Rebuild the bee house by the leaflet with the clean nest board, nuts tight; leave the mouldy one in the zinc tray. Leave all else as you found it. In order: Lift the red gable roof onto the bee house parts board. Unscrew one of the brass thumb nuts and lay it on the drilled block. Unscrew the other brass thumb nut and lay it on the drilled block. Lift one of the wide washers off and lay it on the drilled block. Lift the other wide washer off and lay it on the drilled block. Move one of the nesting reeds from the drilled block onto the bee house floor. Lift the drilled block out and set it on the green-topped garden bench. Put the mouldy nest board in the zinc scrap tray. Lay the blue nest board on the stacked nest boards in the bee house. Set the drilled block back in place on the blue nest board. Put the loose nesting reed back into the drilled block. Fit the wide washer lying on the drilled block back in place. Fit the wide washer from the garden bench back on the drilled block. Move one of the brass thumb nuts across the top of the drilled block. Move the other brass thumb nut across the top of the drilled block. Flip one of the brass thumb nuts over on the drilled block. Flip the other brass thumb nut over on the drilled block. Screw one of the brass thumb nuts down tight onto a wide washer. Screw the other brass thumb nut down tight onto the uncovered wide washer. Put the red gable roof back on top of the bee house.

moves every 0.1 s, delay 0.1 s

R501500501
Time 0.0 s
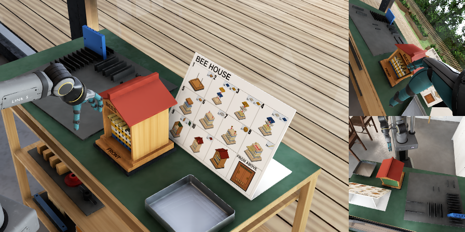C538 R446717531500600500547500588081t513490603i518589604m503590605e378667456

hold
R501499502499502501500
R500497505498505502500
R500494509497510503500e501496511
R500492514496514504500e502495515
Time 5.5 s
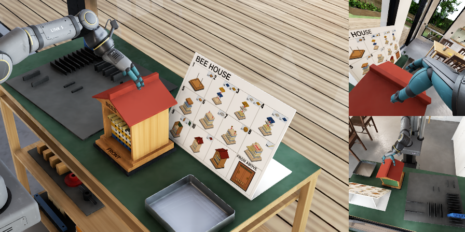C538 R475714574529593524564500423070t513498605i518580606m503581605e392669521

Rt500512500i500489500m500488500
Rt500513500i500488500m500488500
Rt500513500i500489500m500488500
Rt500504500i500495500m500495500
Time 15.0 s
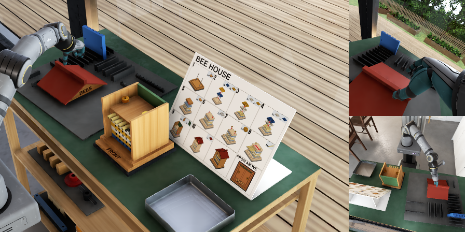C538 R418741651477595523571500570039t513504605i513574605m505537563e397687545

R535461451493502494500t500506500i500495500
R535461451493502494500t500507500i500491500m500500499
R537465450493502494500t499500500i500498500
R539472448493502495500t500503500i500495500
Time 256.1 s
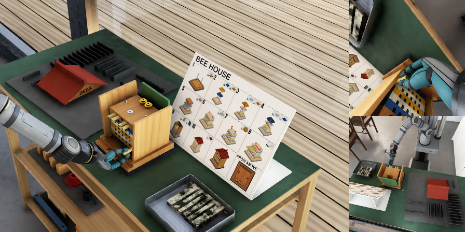C538 R469763547576500565501600500003t513532604i520549605m506546606e370689518

hold
hold
R497491496t500507498
R493482491t500508498
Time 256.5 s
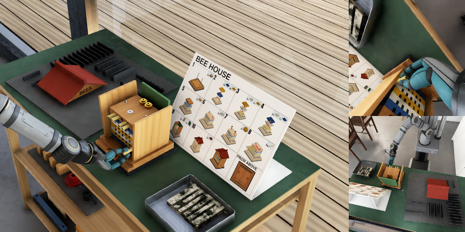C538 R469763547576500565501600500003t513531605i520548606m506546605e370689518

R482476482
R472477475
R464477468i499496498
R460477466t500509497i499495498m499496498
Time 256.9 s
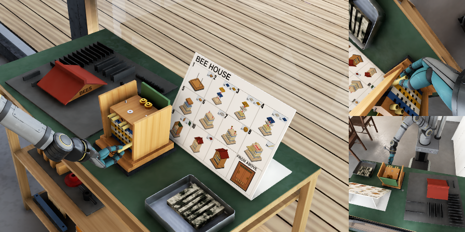C538 R464756542577500564501600500003t513531605i520548606m506546606e364683517

R458478469
R458480477
R460485498
R464491520
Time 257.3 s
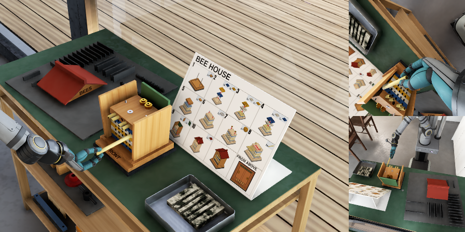C538 R450749531577500564501600500003t513532605i520548605m505546605e351675517

R468495533
R474497533
R483499522
hold
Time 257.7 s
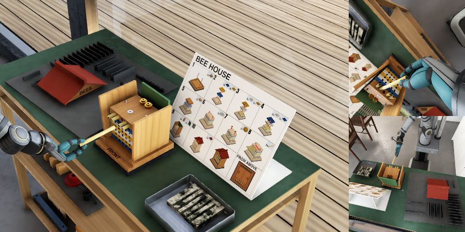C538 R438746539577500564501600500003t513532605i520548605m505546605e341670522

R498500503
Rt500506498i499496499m500497499
R500500500500500501500
R501500500
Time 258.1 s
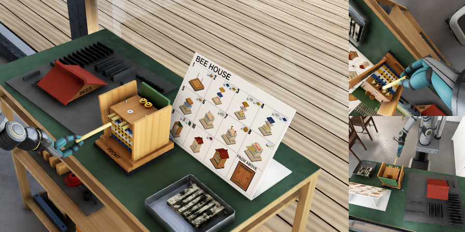C538 R436746541577500564501600500003t513532605i520548605m505546605e339669523

hold
hold
R508501507
R515502513
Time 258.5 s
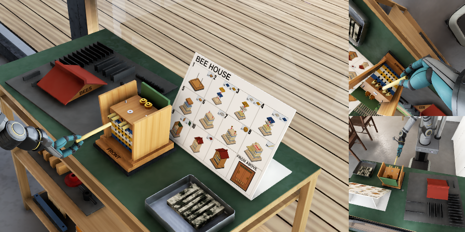C538 R436746541577500564500600500003t513531605i520548606m505546606e339669523

R520504518
R520504517
R514502512
hold
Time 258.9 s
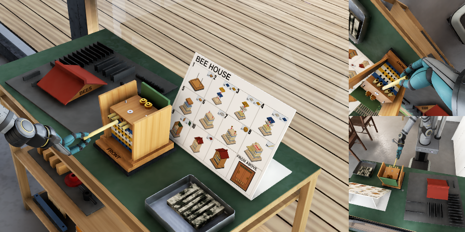C538 R441747546576500564500600500003t513531605i520548606m505546606e344671522

hold
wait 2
R501500500
R502500501
R503500502
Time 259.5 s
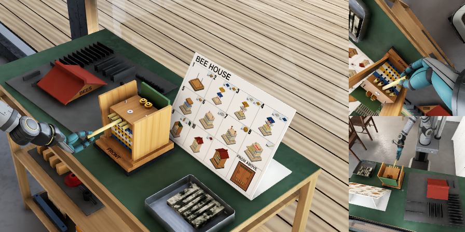C538 R443747548577500564500600500003t513531605i520548606m505546606e345671522

R504500503
R504500503
R504500502
R502500501
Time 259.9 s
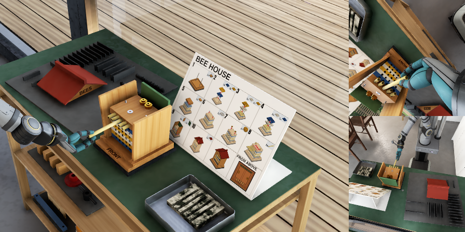C538 R444747549577500564500600500003t513531605i520548606m505546606e346672522

hold
hold
R505498505499500501500
R510496509498500502500
R516496514498500502500
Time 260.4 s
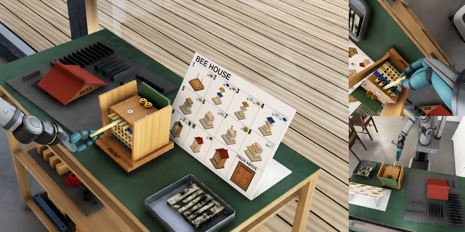C538 R445747550576501564499600499003t513531605i520548606m505546606e346672522

R520498517498500502500
R526499522
R531499526
R533499528
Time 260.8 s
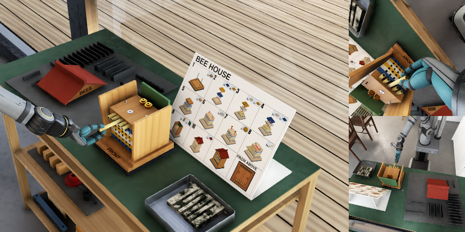C538 R453746556576504564497600497003t513531605i520548606m505546606e350674524

R531500526t499505499i499497499m500498500
R521500518t500502500i500499500m500499500
Rt500499500i500501500m500501500
Rt500499500i500501500
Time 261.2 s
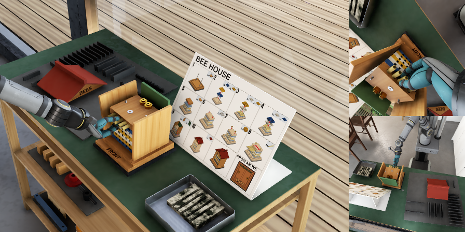C538 R463746564576504564497600497004t512530605i520549606m505546606e359678527

Rt500498500i500502500m500502500
Rt500498500i500503500m500503500
Rt500495499i500506499m500508499
Rt500495499
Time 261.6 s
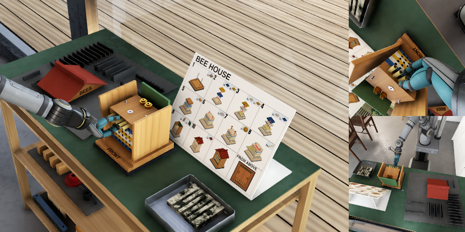C538 R463746564576504564497600497009t512528605i520551606m505549606e359679527

Ri500503500
Rm500502500
hold
hold
R494500494
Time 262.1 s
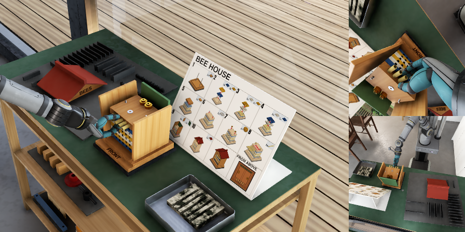C538 R463746564576504564497600497019t512524604i520555605m505555605e359679527

R488499489
R482492484
R481485484
R482478485
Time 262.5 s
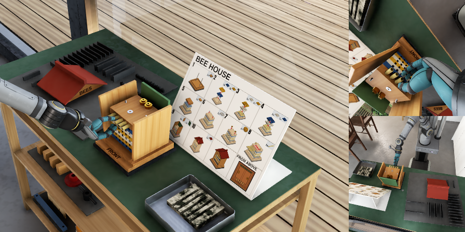C538 R458745560577504564497600497019t512524604i520555605m505555605e356677525

R484476487
R490482491
hold
hold
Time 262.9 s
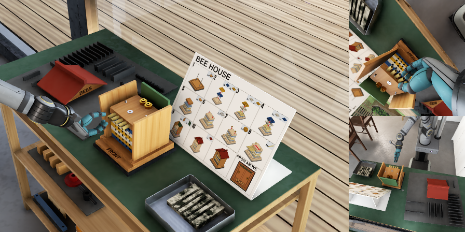C538 R453738556577504564497600497019t512524604i520555605m505555605e348672525

hold
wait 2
Rt500496501i500505501m500497498
Rt500486502i498516502m499487488
Rt500474501i497527500m499481472
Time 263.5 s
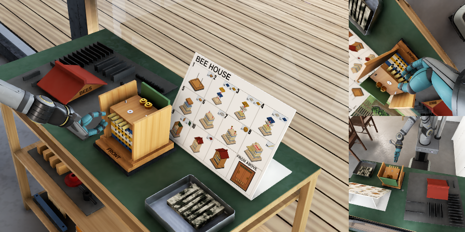C538 R453738556576504564497600497021t512522605i520557606m505553604e347672525

Rt500470498i494528497m500487466
Rt501477497i495520496m501494470
Ri496510497m501499486
Rm500498494
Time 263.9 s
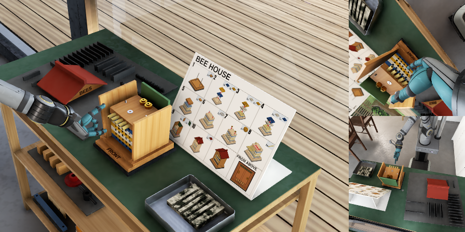C538 R453738556576504564497600497057t513492604i514587604m505537567e348672525

Rm500500497
hold
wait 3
R500499501499499500500t500503501i500498501
R499495502494493496500t500509500i500489498
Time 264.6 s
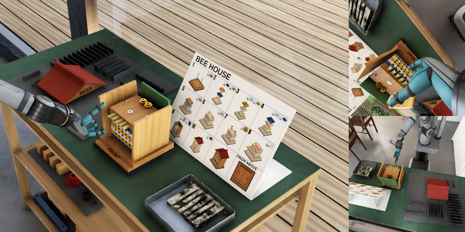C538 R453738556576504564497600497061t513489603i513589603m505537563e348672525

R498490504488485491500t500513496i500482490
R496484506480475485500t500514490i500484488
R495480509474467481500t500512487i500489489
R494477511470462478500t500510490i501490495
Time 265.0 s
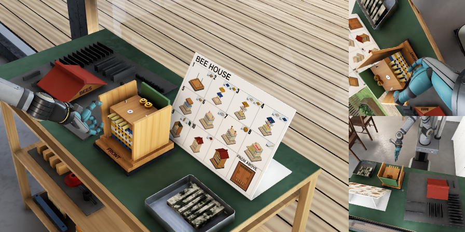C538 R452734558563507577511598482036t513504598i513570594m505537563e347672525

R493477513469459477500t500511494i501490498
R491480515469458476500t500510498i500495500
R490485517469458476500t500502499i500499500
R488490521470458475500t500502499i500498499m500500498
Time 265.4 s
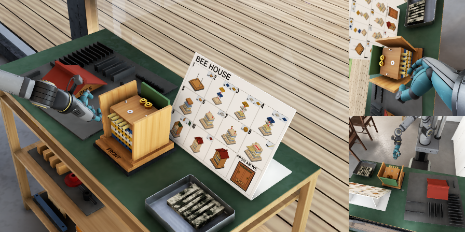C538 R448727563524528593551578463020t513516591i514561592m505537563e346672526

R487494523470458475500t500501500i500498500m500500499
R485496526470458475500t500502500m500500501
R484498526470458475500t500499500m500500501
R483498527470458475500t500502499i500497499m500500499
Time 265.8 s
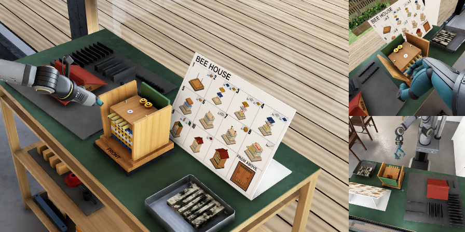C538 R442726571492559580587544476018t513518590i514559592m505537562e346672527

R482499527470458475500t501502500i500501500m500500499
R482499528471458476500t500502500i500499500
R481499528471458476500i500501500m500500501
R481499528471458476500
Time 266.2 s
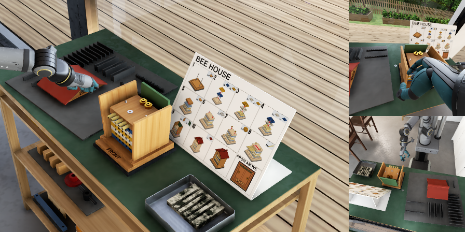C538 R435727579481587545598513515016t514519590i514559591m505537561e344671529

R480500527471460477500i500501500
R483500523475466480500
R486501518480473485500
R492500511489484491500
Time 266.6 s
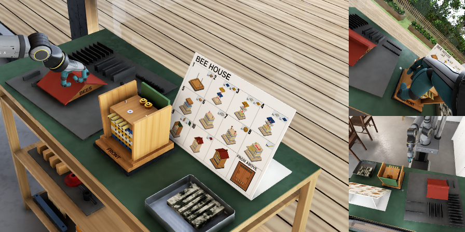C538 R429727587495600507583500556016t513519590i514559591m505537562e342670532

R496500505495492496500
hold
hold
R501500500
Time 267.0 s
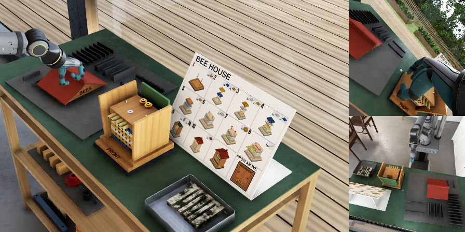C538 R427727589500600500576500565016t513519590i514559591m505537562e341670533

hold
B504493500
B511482500
B519469500
B526458500
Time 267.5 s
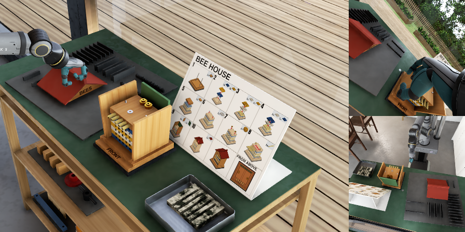C538 R432727587500600500576500565016t513519590i514559591m505537562e344670531

B530450500
B533446500
B533446500
B531449500
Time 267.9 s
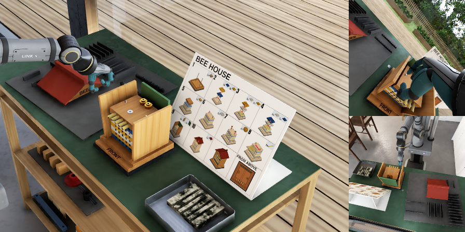C538 R454727579500600500576500565016t513519590i514559591m505537562e365670524

B527456500
B521466500
B513479500
hold
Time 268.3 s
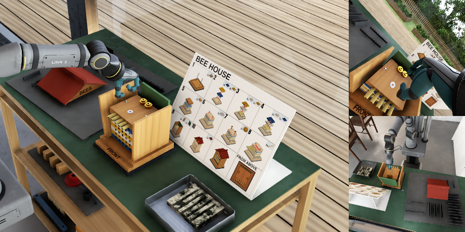C538 R473727572500600500576500565016t513519590i514559591m505537562e385670517

hold
hold
hold
hold
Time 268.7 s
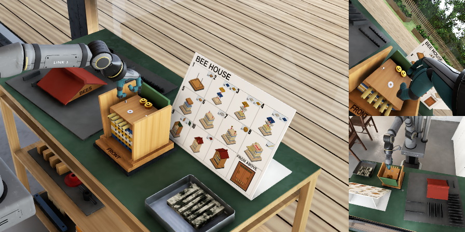C538 R473727572500600500576500565016t513519590i514559591m505537562e387670516

hold
R500508500
R500516500
R500522500
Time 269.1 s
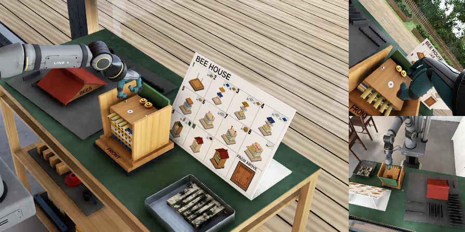C538 R473728572500600500576500565016t513519590i514559591m505537562e387670516

R500521500
R500515500
hold
hold
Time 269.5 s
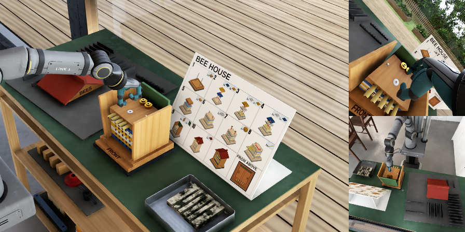C538 R473735572500600500576500565016t513519590i514559591m505537562e388671516

hold
R500511500
R500522501500501500500
R499527501
R500521500
